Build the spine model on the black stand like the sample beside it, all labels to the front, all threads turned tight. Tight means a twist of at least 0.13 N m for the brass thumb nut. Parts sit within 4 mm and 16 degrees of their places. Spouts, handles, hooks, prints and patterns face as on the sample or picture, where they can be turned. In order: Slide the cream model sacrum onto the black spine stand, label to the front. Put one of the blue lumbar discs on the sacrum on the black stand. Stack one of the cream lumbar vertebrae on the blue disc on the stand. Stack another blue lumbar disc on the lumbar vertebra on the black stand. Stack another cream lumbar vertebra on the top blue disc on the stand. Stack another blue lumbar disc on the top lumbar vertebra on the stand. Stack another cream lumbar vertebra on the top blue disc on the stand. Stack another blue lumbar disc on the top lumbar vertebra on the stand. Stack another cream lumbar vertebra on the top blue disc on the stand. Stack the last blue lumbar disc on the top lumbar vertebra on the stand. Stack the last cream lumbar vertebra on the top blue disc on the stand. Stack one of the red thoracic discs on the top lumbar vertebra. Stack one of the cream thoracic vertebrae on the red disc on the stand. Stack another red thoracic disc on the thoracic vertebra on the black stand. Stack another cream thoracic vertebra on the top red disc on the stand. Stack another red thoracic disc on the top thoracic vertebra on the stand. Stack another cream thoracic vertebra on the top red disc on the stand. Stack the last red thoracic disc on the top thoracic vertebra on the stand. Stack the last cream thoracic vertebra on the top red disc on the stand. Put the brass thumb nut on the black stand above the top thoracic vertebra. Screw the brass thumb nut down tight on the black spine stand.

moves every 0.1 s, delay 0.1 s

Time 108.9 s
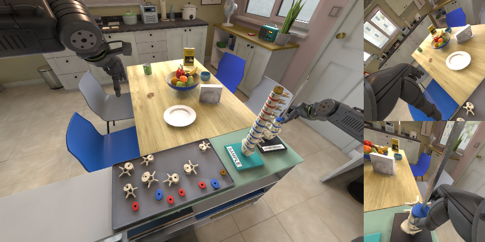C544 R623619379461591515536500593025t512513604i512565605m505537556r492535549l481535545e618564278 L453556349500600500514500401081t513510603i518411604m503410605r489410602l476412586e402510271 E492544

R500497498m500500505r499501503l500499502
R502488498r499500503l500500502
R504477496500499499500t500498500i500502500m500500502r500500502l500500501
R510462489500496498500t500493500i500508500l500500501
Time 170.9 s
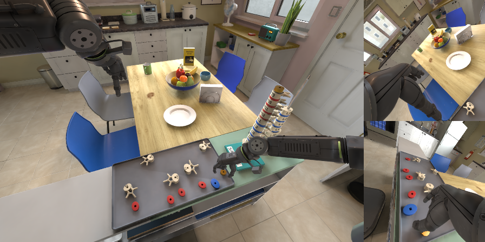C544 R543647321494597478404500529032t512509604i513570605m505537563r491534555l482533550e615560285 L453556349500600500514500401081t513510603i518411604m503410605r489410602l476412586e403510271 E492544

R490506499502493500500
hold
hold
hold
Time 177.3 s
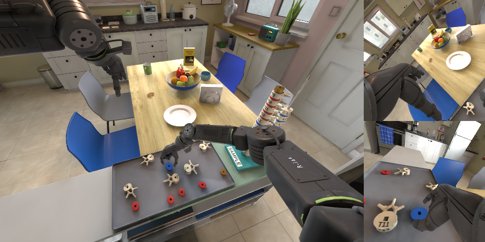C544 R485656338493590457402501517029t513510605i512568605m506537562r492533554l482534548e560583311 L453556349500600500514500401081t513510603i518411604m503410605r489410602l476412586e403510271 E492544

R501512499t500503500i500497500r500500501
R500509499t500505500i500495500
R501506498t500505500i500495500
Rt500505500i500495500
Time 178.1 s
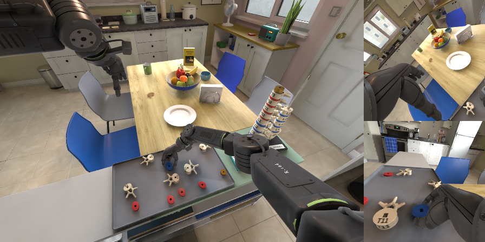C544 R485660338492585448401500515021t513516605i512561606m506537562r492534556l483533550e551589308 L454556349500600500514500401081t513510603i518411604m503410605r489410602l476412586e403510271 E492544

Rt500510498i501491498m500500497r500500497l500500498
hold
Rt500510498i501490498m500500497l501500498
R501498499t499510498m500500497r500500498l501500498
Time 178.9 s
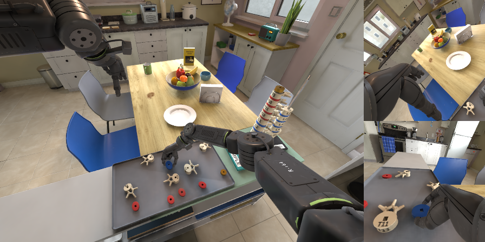C544 R485657338491585448402500519019t512517604i512560605m506537556r492533551l483533546e555587309 L454556349500600500514500401081t513510603i518411604m503410605r489410602l476412586e403510271 E492544

R512431505499533500500i501495499r499501499l500501500e565446507
R517422509498537501500t501507499i501494499m500500501e563434502
R523418513496538501500t501508499i501493499r500501500l500501500e553427499
R527418516496537502500i501492499m500501500r500501499e545423494
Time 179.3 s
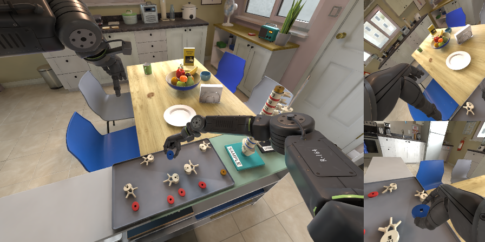C544 R488636342474585455414501551020t513516604i513560605m506537556r491534550l482534546e573571312 L453556349500600500514500401081t513510603i518411604m503410605r489410602l476412586e403510271 E492544

R532420519495534502500t501509499i501491498m500501499l500501499e536423488
R536422521495532502500t501510499i501490498m500501498r500501498l500501498
R541425523495530502500m500500498
R545428523495528502500t501510498m500500498e532451472
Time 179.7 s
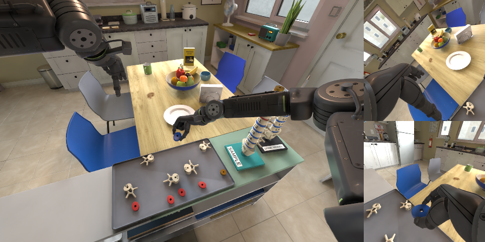C544 R498611348457583464439503579020t513517605i513560605m506538555r492535548l482535544e587547309 L453556349500600500514500401081t513510603i518411604m503410605r489410602l476412586e403510271 E492544

R550431524496526503500r500501499l500500499e537469468
R553433524496525502500e538483467
R557437524497525502500e537492467
R561439523498524501500e534495467
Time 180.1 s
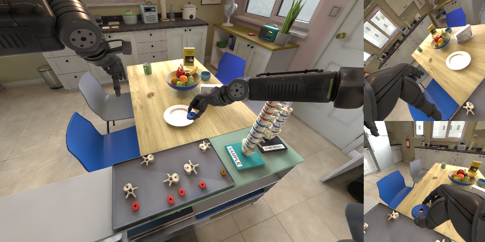C544 R513589357446580475464505593019t513517604i513560605m506538553r492536547l482535543e598533300 L453556349500600500514500401081t513510603i518411604m503410605r489410602l476412586e403510271 E492544

R564443522499524500500e530495468
R567445521499523500500e526495469
R570449519500522499500e523500472
R573452518500522498500
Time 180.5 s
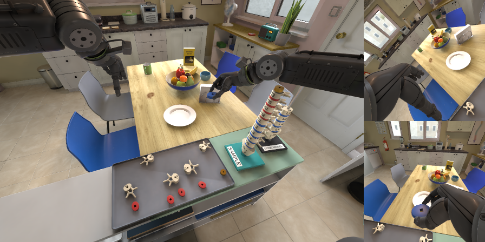C544 R532571364440579488489506599019t513517604i513560605m506538553r492536547l482535543e608531289 L453556349500600500514500401081t513510603i518411604m503410605r489410602l476412586e403510271 E492544

R575456516501522497500
R578459514501522496500
R580464512501521495500
R582468510501520495500e511501482
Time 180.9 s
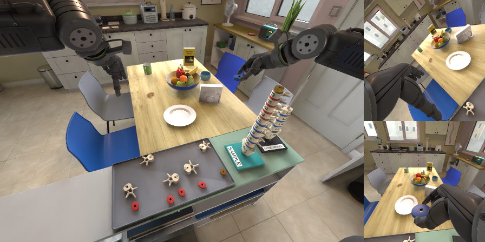C544 R556558370440580504512505599019t513517604i513560605m506538553r492536547l482535543e615532280 L453556349500600500514500401081t513510603i518411604m503410605r489410602l476412586e403510271 E492544

R584474509501518495500e509501485
R585479507501517495500
R586486506500515495500
R587493506500513495500
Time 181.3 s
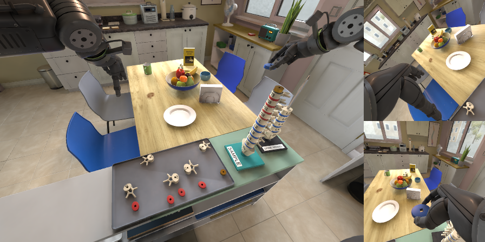C544 R582550374446582516532502595019t513517604i513560605m506538553r492536547l482535543e619533274 L453556349500600500514500401081t513510603i518411604m503410605r489410602l476412586e403510271 E492544

R585503506500510495500
R581511506500507496500
R570517505e498503505
R557520505
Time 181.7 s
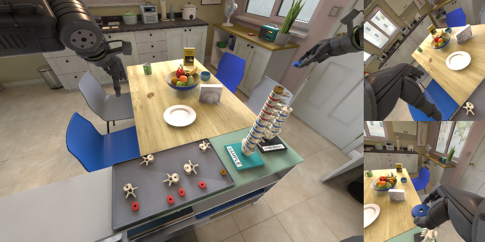C544 R608551377451584522541501591019t513517604i513560605m506538553r492536547l482535543e620536273 L453556349500600500514500401081t513510603i518411604m503410605r489410602l476412586e403510271 E492544

R542520505500500498500
R530517504
R517511503
hold
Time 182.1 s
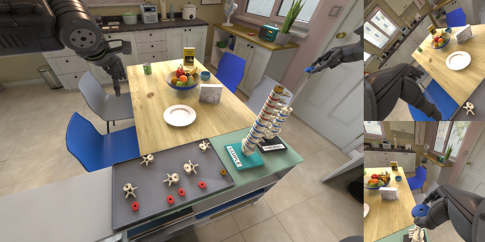C544 R622557378452585522542500591019t513517604i513560605m506538553r492536547l482535543e619536275 L453556349500600500514500401081t513510603i518411604m503410605r489410602l476412586e402510271 E492544

Rt500508499i501492499
Rt500505499i500495499m500500501r500500501l500500501
R499499498m500500502r500499502l501499502
Rm500499503
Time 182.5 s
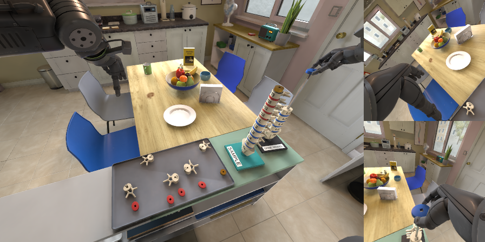C544 R623558379452585522542500591020t513516604i512560606m506538554r492536548l482535543e619537276 L453556349500600500514500401081t513510603i518411604m503410605r489410602l476412586e402510271 E492544

Rr500499502l501499502
hold
hold
R498498498
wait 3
R498501498499498499500
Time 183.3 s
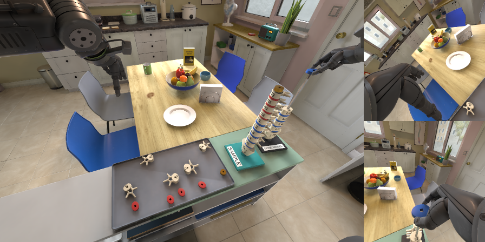C544 R623558379452585522542500591020t513516604i512560605m506537556r492535550l482534546e619537276 L453556349500600500514500401081t513510603i518411604m503410605r489410602l476412586e403510271 E492544

R497504498498496498500
R497507498
R498509499
R499511499500499500500
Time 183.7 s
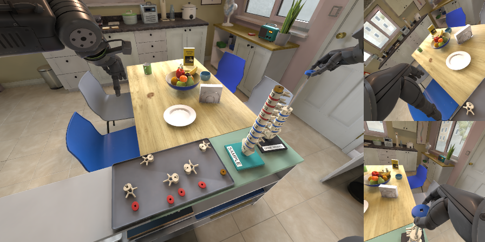C544 R623559379453586519539501592020t513516604i512560605m506537556r492535550l482534546e618537277 L453556349500600500514500401081t513510603i518411604m503410605r489410602l476412586e403510271 E492544

R499512498
R499514498
R499517498
R498523498
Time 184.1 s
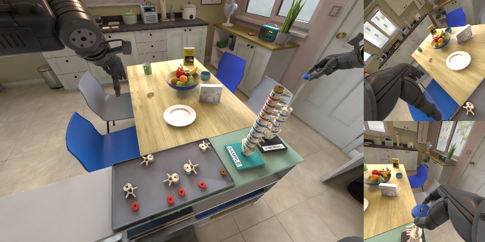C544 R623563379453586519538501592020t513516604i512560605m506537556r492535550l482534546e619538276 L453556349500600500514500401081t513510603i518411604m503410605r489410602l476412586e403510271 E492544

R499531498
R499544498
R499556498
R499562498t499505499i501494499m500500501
